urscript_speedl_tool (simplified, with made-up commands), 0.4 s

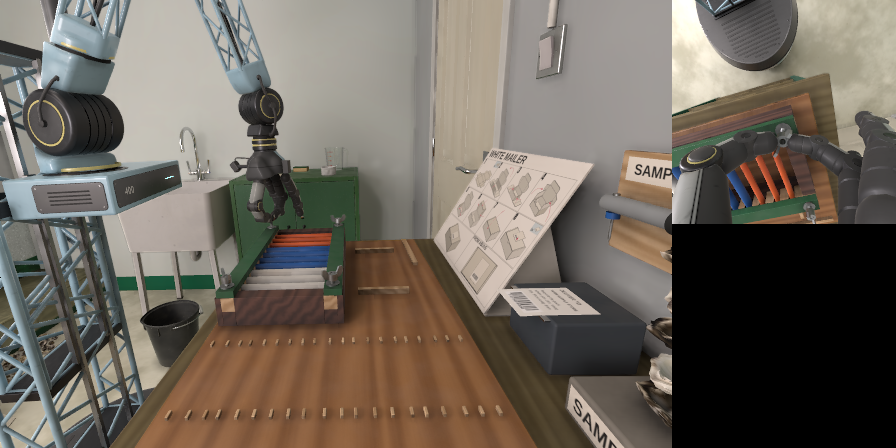R -178 223 877, 0 100 0, 37 0 93, 11, tips 0 -20 158, 30 100 174, 0 14 160, -30 100 173. Camera 322, -1 27 96, 100 5 0

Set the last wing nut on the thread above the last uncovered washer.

speedl(in_tool([-0.001, -0.002, 0.015, 0.00, 0.00, 0.00]), a=5)
rq_move(255)
set_thumb([0.000, 0.000, 0.000])
set_index([0.000, 0.000, 0.000])
set_middle([0.000, 0.000, 0.000])
set_ring([0.000, 0.000, 0.000])
